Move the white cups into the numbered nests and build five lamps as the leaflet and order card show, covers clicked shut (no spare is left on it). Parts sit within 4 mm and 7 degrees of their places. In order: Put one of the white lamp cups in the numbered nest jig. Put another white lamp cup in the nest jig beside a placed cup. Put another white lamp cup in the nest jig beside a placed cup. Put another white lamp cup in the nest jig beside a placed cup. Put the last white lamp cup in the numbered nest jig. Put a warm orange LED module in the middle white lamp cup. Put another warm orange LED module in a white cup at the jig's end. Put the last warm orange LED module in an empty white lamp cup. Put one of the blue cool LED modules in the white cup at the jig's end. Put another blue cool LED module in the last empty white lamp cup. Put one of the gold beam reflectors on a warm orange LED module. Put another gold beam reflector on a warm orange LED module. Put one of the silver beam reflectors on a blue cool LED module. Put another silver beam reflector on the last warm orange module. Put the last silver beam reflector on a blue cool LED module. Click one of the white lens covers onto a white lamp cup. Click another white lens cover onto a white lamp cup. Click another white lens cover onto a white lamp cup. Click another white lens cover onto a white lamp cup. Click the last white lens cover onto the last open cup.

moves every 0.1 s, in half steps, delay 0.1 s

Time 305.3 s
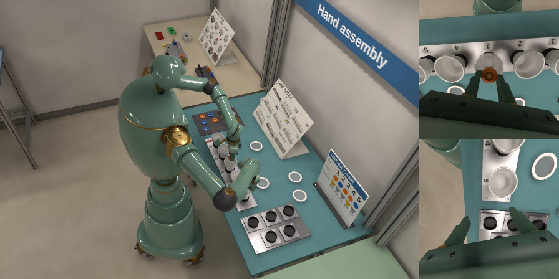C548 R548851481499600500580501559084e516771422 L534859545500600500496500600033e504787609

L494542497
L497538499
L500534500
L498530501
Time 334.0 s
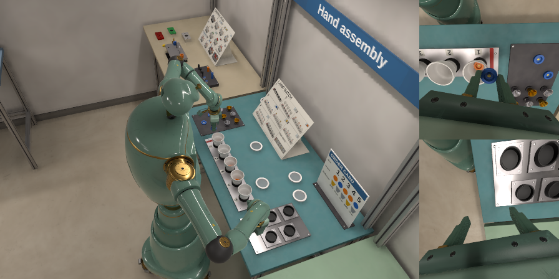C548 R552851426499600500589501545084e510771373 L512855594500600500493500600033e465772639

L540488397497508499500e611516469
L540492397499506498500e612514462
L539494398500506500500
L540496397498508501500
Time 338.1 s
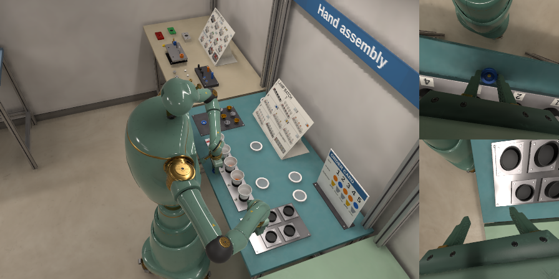C548 R552851426499600500589501545084e510771373 L512887544500600500470500595034e503802610

L500488500500500500494
L500472500500502500500
L505448493500508500500
L511424482500518500500
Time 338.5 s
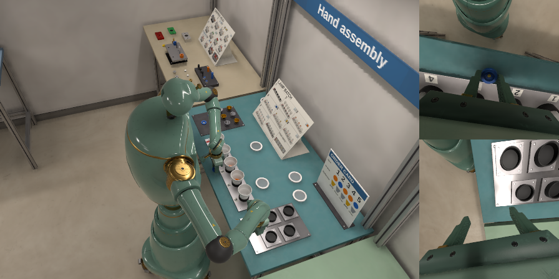C548 R552851426499600500589501545084e510771373 L512881543500600500473500596034e504799611

L522418469500526500500
L536424454500530500500
L548436438501530502500
L555452430501528502500
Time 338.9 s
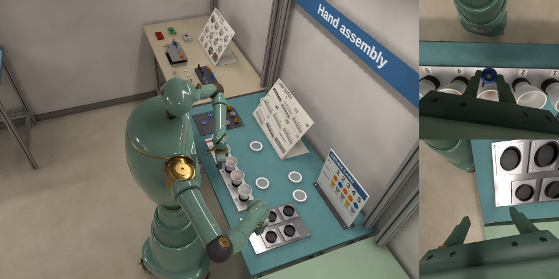C548 R552851426499600500589501545084e510771373 L519865534500600500493500600034e514790604

L561464424500528500500
L562476423499528498500
L562484423499528498500
L563490421500528500500
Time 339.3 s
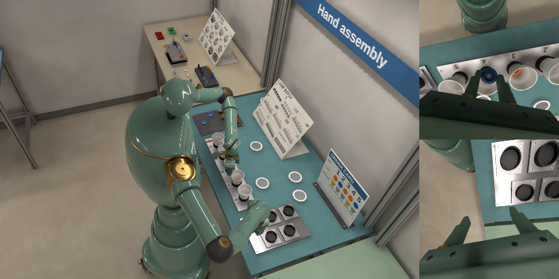C548 R552851426499600500589501545084e510771373 L533859517500600500515500599034e524786587

L564500422500528500500
L562508423499528498500
L551512436499524498500
L538512453499518498500
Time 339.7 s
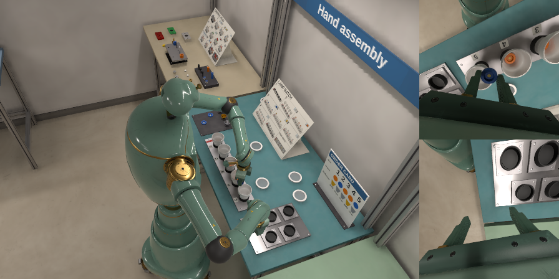C548 R552851426499600500589501545084e510771373 L546860501499600501534500594034e528788569

L522510474498510497500
L511506491
L503502501
hold
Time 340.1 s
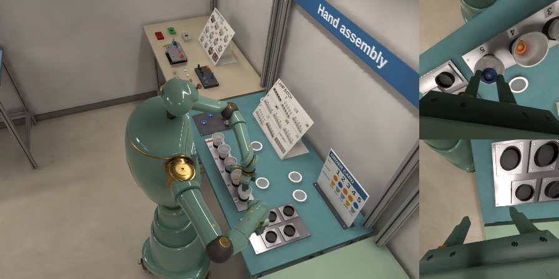C548 R552851426499600500589501545084e510771373 L549861498501600500539500592034e528790565

hold
L500514500
L500528500
L498532501
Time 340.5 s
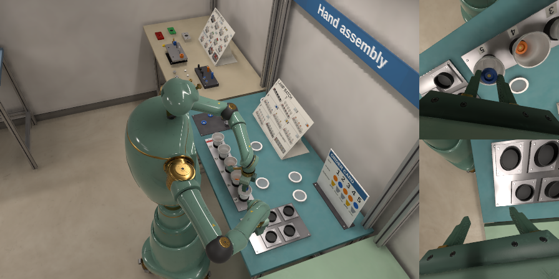C548 R552851426499600500589501545084e510771373 L549864498500600500538500592034e527792565

L498530501
L498528501500500500500
L500524500
L500516500
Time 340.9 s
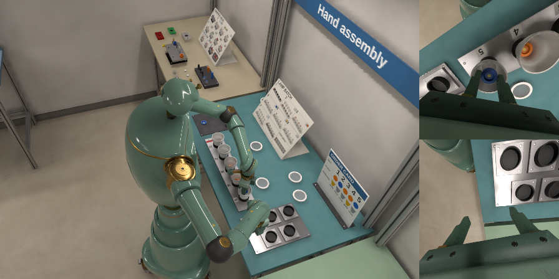C548 R552851426499600500589501545084e510771373 L549871498500600500538500592034e526795564

hold
hold
hold
L498498501500500500514
hold
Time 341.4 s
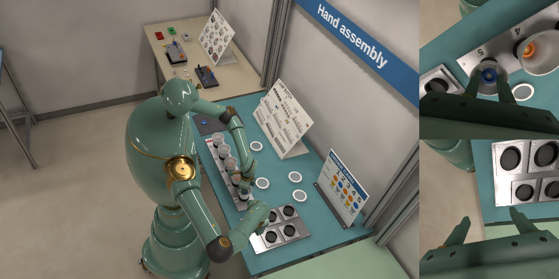C548 R552851426499600500589501545084e510771373 L549872498500600500538500592036e526796564

L500500500500500500494
hold
hold
hold
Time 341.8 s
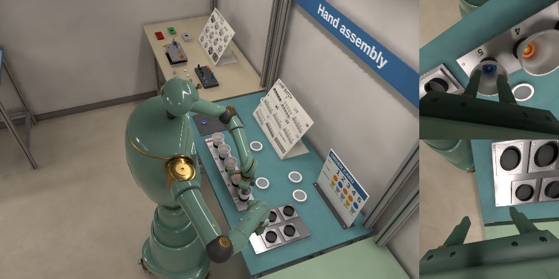C548 R552851426499600500589501545084e510771373 L549872498500600500538500592034e526796564

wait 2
L498476501
L497454506500500500497
L487452537500494500500
L473462570500488500514
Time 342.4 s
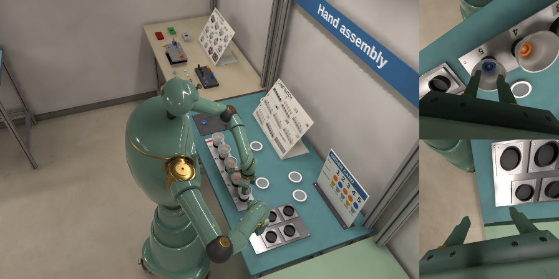C548 R552851426499600500589501545084e510771373 L549865499501600500538500593031e527791569

L465474593500484500500
L460484603501482502500
L459488606501482502500
L458492604501484502500
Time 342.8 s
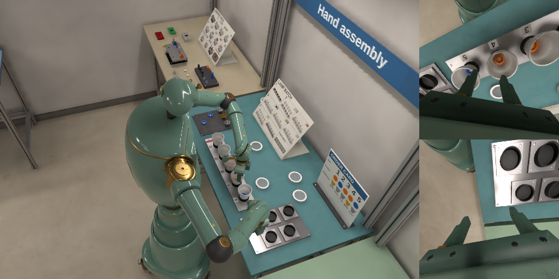C548 R552851426499600500589501545084e510771373 L541860519501600500526500596047e523787591

L460494603501484502500
L461494605501482502500
L459494606501482502500
L459496606501482502500
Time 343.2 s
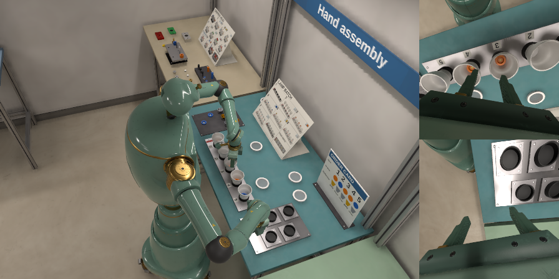C548 R552851426499600500589501545084e510771373 L533858542501600500514500599047e511783612

L459498606501482502500
L459500606501482502500
L458500604501482502500
L460500603501482502500
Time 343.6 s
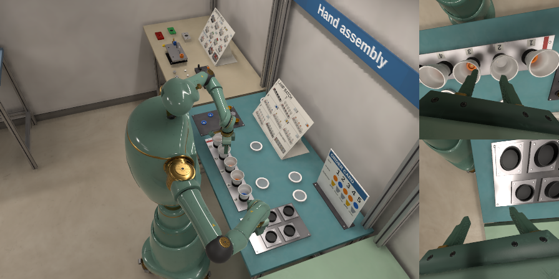C548 R552851426499600500589501545084e510771373 L524858565500600499501501600047e491779629

L460502603501484502500
L461504602500484500500
L461506605502482499500
L460506603503482501500
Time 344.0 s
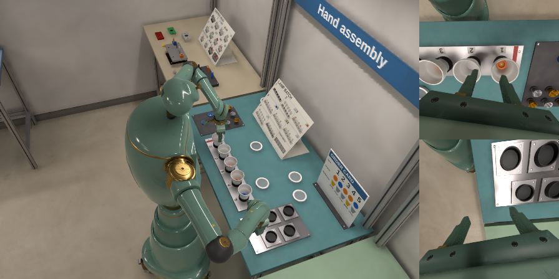C548 R552851426499600500589501545084e510771373 L516858587500600499488501599047e467775638

L461508605501482502500
L460512603501482502500
L460516603500484500500
L461518602500484500500
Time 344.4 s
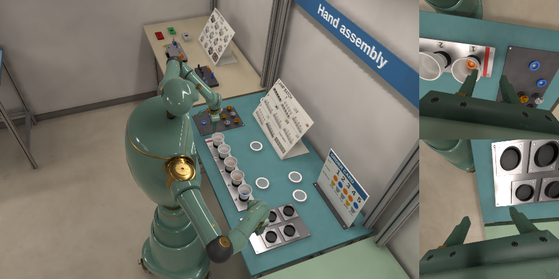C548 R552851426499600500589501545084e510771373 L507861610500600500475500597047e449769639

L462524600500482500500
L463534597502482499500
L465548589503484501500
L470558577501484502500
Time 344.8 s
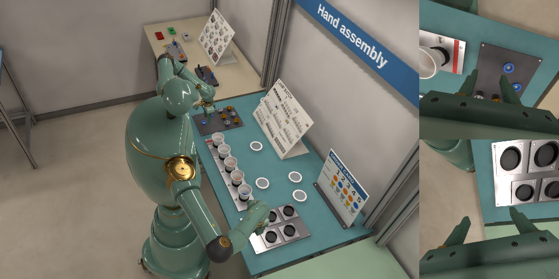C548 R552851426499600500589501545084e510771373 L499867631500600500462500593047e442767639

L481556552500486500500
L490544527502490499500
L496524509
L500506500
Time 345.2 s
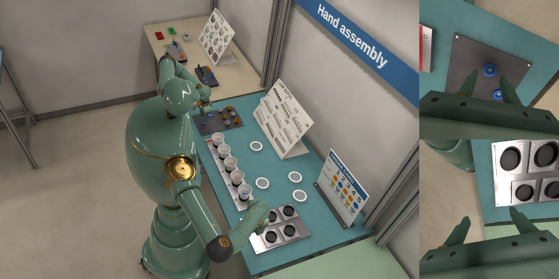C548 R552851426499600500589501545084e510771373 L495878641500600500454500589047e446770639

hold
hold
L500514500
L502526499
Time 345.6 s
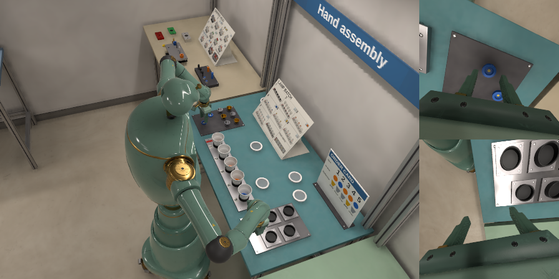C548 R552851426499600500589501545084e510771373 L495879641500600500454500589047e447771639

L502530499
L500526500
L497514499
hold
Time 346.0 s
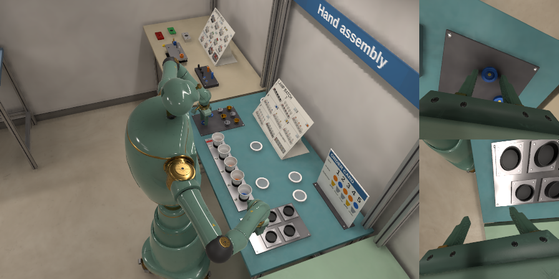C548 R552851426499600500589501545084e510771373 L495885641500600500454500589047e450773639

L500500500
hold
L500500500500500500482
hold
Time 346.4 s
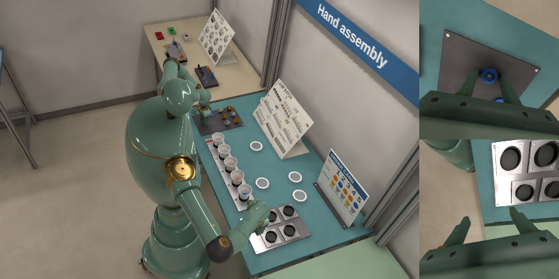C548 R552851426499600500589501545084e510771373 L495886641500600500454500589033e450773639

hold
hold
L500496500500500500494
L501478497
L504458491499502498500
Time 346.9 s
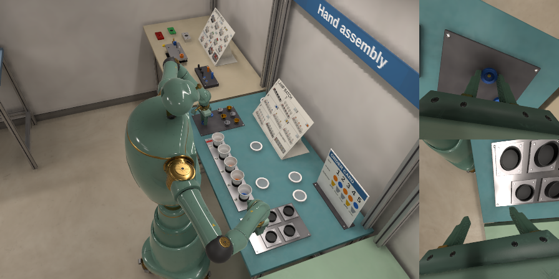C548 R552851426499600500589501545084e510771373 L495884641500600500454500589034e449772639

L511440471499506498500
L519432448498510501500
L528436431499512503500
L533448419500512500500
